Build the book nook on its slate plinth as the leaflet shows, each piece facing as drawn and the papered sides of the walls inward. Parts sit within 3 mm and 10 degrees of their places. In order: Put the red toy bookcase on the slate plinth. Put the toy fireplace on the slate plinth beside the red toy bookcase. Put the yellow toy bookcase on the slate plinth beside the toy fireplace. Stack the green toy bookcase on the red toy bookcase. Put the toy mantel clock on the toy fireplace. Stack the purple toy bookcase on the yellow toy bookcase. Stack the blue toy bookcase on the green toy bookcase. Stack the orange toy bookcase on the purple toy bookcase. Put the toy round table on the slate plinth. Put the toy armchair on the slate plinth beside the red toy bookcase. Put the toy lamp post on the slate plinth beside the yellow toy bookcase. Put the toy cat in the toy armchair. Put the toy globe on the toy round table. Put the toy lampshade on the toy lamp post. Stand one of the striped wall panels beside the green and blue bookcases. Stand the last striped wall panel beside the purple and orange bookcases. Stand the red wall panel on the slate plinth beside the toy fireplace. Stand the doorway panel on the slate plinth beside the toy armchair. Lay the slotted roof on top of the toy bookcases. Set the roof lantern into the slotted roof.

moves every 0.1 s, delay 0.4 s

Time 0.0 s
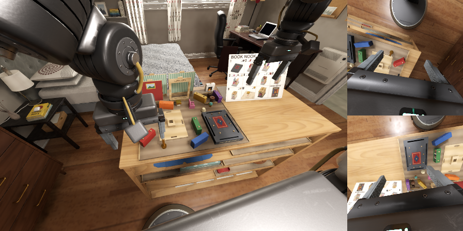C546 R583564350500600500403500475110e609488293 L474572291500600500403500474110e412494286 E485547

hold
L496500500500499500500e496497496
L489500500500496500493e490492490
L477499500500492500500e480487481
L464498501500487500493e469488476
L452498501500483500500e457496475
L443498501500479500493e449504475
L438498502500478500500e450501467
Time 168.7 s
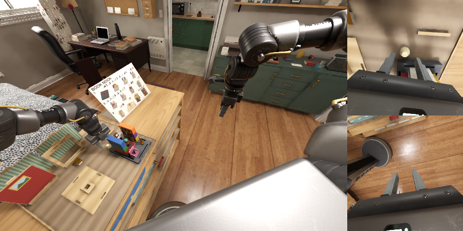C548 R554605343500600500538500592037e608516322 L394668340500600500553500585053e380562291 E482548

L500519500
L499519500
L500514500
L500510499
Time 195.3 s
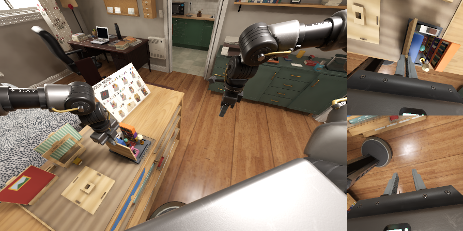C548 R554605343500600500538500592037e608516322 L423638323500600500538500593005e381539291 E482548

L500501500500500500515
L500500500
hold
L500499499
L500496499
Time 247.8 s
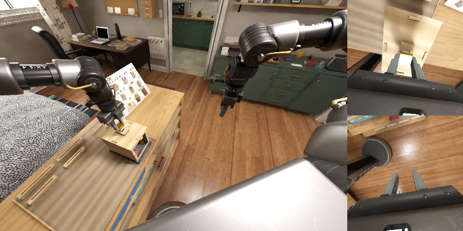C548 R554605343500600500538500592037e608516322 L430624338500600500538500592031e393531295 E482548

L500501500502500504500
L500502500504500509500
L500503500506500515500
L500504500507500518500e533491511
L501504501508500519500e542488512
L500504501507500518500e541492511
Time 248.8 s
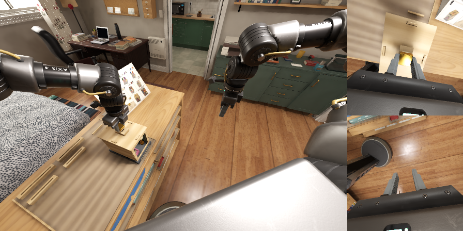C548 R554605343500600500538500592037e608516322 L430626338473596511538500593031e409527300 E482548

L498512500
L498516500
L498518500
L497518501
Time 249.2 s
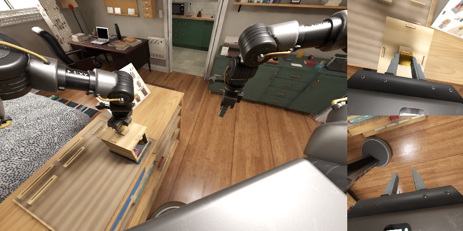C548 R554605344500600500538500592037e608516323 L430627339464592514538500593031e413528302 E482548

L495517501
hold
hold
hold
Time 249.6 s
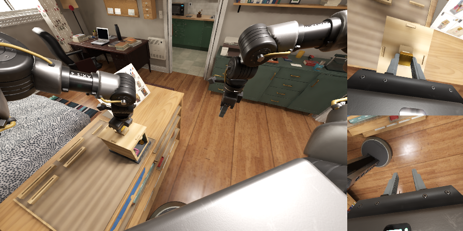C548 R554605344499600501538500592037e607516324 L430628339463591516538499592031e413529304 E482548

L493511502
L493509502
L493505502
L493502502
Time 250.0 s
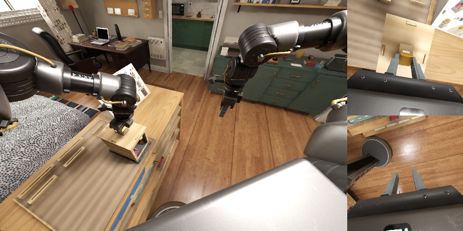C548 R554605344500600500538500592037e607516324 L430628339463592516538499592031e413530304 E482548

L494498502
L495495501
L497494500
L499495500
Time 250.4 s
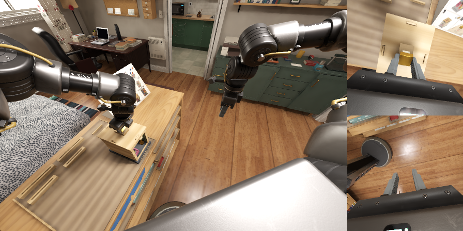C548 R554605344500600500538500592037e607516323 L430628339464592515538500592031e413529303 E482548

hold
hold
hold
L500500500
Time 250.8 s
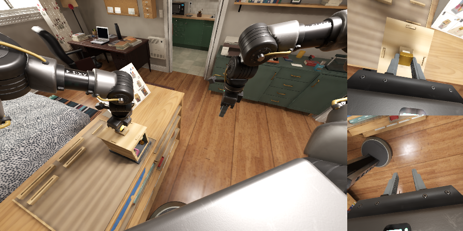C548 R554605343500600500538500592037e608516322 L430626338465593514538500592031e413528301 E482548

hold
hold
hold
hold
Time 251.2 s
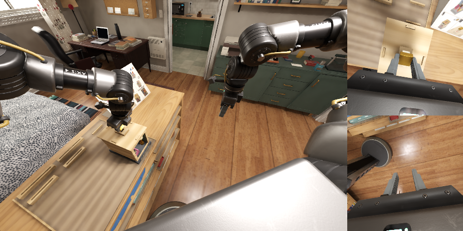C548 R554605343500600500538500592037e608516322 L430626338465593514538500592031e412527301 E482548

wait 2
L499501500
L499502499501500501500
L500504499
L500505499
L500506500
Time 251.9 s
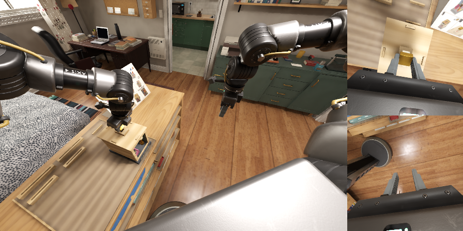C548 R554605343500600500538500592037e608516322 L430626338465593514538500592031e412527301 E482548

L500507500
L499510500
L498513500
L497514501
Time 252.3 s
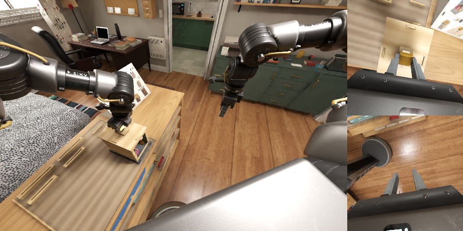C548 R554605343500600500538500592037e608516322 L430627338464592515538500592031e413528302 E482548

L495514502
L494513502
L494513502
hold
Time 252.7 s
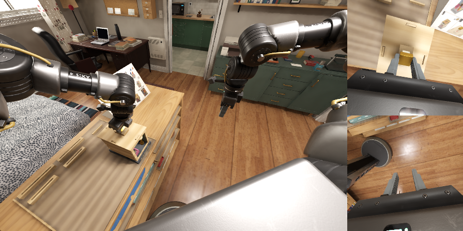C548 R554605344500600500538500592037e607516323 L430628339463592516538499592031e413530303 E482548

hold
L494511502
L493508502
L493505502
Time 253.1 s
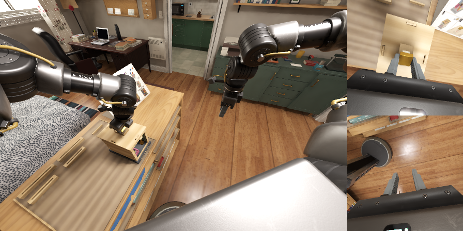C548 R554605344500600500538500592037e607516324 L430628339463591516538499592031e413530304 E482548

L493501502
L494498502
L496495501
L497494500
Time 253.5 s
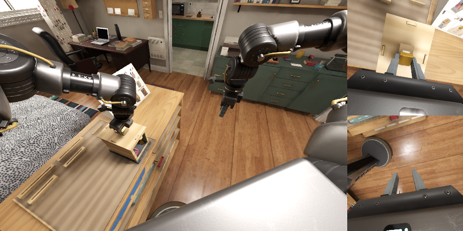C548 R554605344500600500538500592037e607516323 L430628339463592516538499592031e413530303 E482548

L499495499
L500497499
hold
L500499500
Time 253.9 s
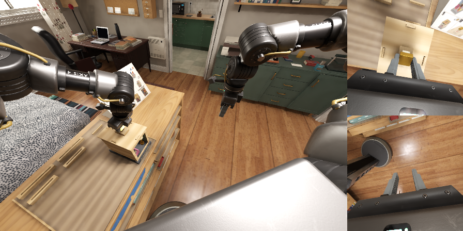C548 R554605343500600500538500592037e608516322 L430627338464592515538500592031e413528302 E482548

hold
hold
hold
hold
hold
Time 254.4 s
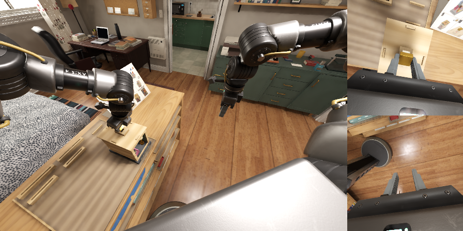C548 R554605343500600500538500592037e608516322 L430626338464592515538500592031e412527301 E482548

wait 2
L500502500
L500503500
L500504500
L500504500
L500506500e503502501
L499508500
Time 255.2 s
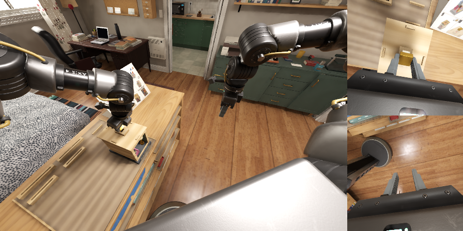C548 R554605343500600500538500592037e608516322 L430626338464592515538500592031e413528301 E482548

L499511500
L498512501
L496514501
L495514502
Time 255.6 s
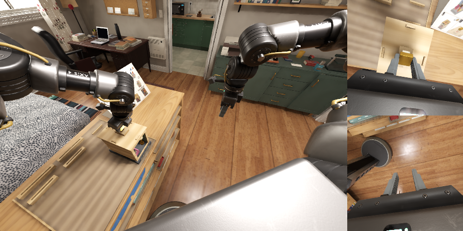C548 R554605344500600500538500592037e608516323 L430627339464592515538500593031e413528302 E482548

L495514502
hold
hold
L494510502
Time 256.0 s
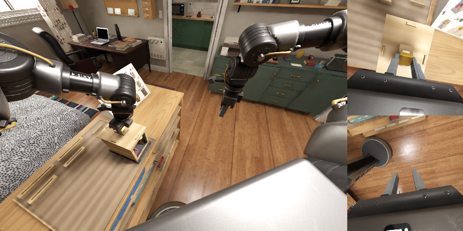C548 R554605344500600501538500592037e607516324 L430628339463592516538499592031e413529304 E482548

L495506502498500497500
L496501501498500496500
L497495501498500496500
L498490500498500496500
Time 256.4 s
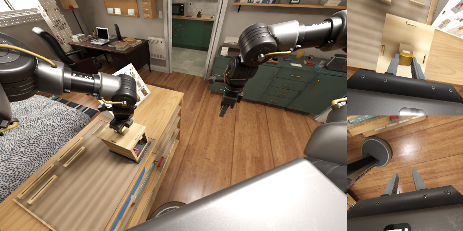C548 R554605344500600500538500592037e607516324 L430628339463591516538499593031e414530304 E482548

L501488499498500495500
L502490499496500490500
L501494499494500484500
L499498500492500480500
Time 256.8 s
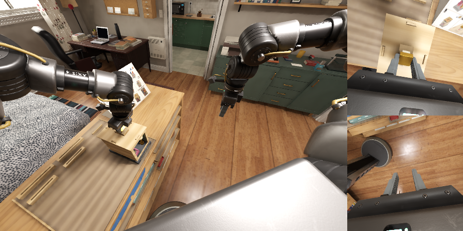C548 R554605343500600500538500592037e609516322 L431626338468594513538500593031e412527301 E482548

L497501500492500479500
L497501501492500479500
L498500500492500479500
L500499500493500483500
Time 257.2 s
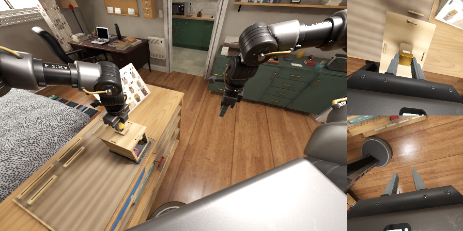C548 R554605343500600500538500592037e608516323 L431623338486599506538500593031e399527298 E482548

L500499500495500487500
L501500500497500493500
hold
hold
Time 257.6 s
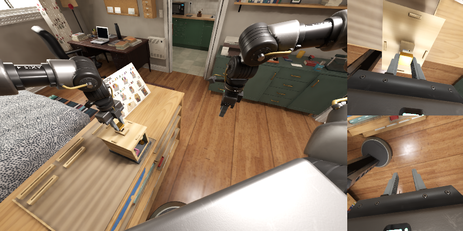C548 R554605343500600500538500592037e609516322 L430624338511599496538500593031e391531294 E482548

hold
hold
hold
hold
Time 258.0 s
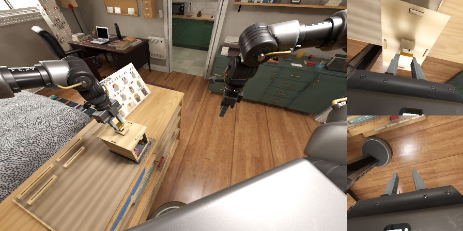C548 R554605343500600500538500592037e608516322 L430624338519598492538500593031e387534293 E482548

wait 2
L500501500
L500503500501501501500
L500505500
L500506499e502499501
L500507499e501501501
L499508500
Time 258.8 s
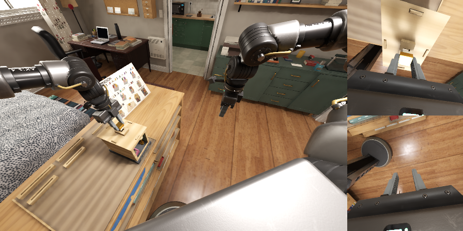C548 R554605343500600500538500592037e608516322 L430624338519598492538500593031e387534293 E482548

L499509500
L500509500
L500508500
L500506500
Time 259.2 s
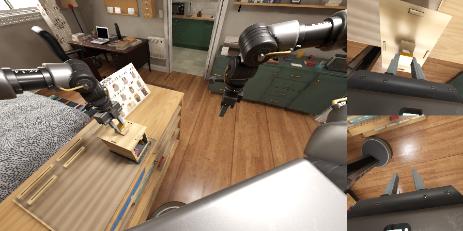C548 R554605343500600500538500592037e608516322 L430626338518598492539500592031e387534293 E482548

hold
hold
L500501499500500500515
hold
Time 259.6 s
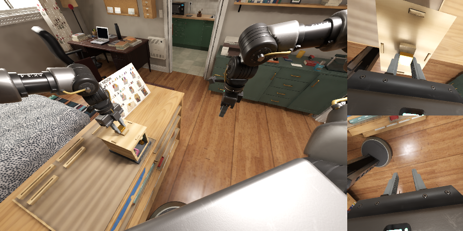C548 R554605343500600500538500592037e608516322 L430630338518598492539500592031e387537294 E482548

L500500500
hold
L500497499
L499492498
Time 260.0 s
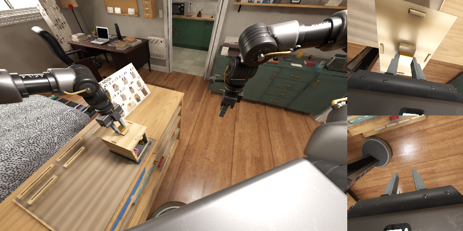C548 R554605343500600500538500592037e608516322 L430630338518598493539500592031e387537294 E482548

L497484493
L494477485
L490471472
L486470462
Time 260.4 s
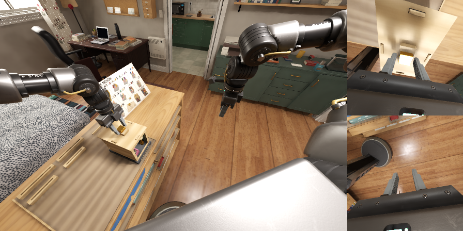C548 R554605343500600500538500592037e608516322 L430630338518598492539500592046e387537294 E482548

L484471458
L484475459e473480469
L488482469
L493489480
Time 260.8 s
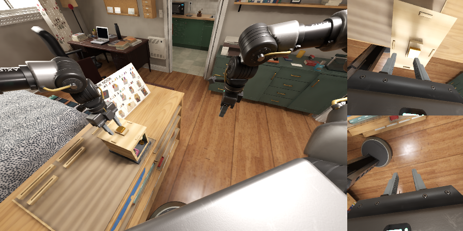C548 R554605343500600500538500592037e608516322 L426619328518598493539499592046e378529286 E482548

L498495491
hold
L500500500
hold
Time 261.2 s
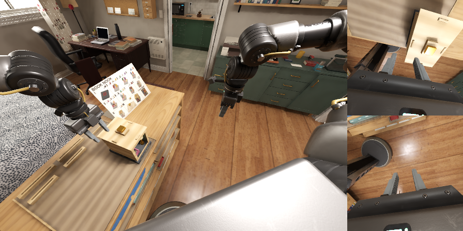C548 R554605344500600500538500592037e609516323 L422611317518598493538499592046e371524278 E482548

hold
hold
hold
hold
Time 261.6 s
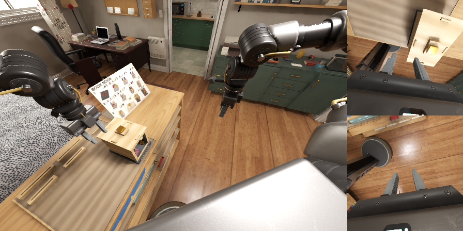C548 R554605343500600500538500592037e608516322 L421610315518598493539500592046e369523275 E482548

hold
hold
hold
hold
hold
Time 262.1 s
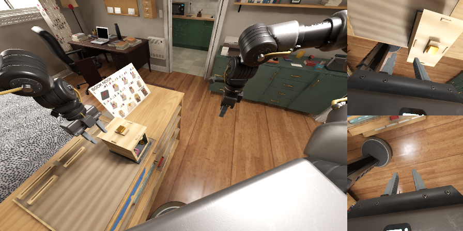C548 R554605343500600500538500592037e608516322 L421610315518598493539500592046e369523275 E482548

hold
hold
hold
hold
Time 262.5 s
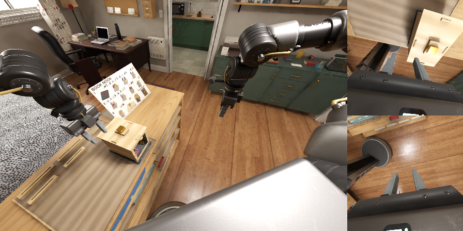C548 R554605343500600500538500592037e608516322 L421610315518598493539500592046e369523275 E482548

hold
hold
hold
hold
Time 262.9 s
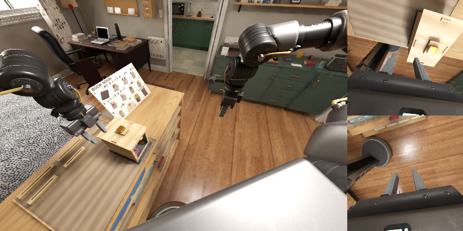C548 R554605343500600500538500592037e608516322 L421610315518598493539500592046e369523275 E482548

done
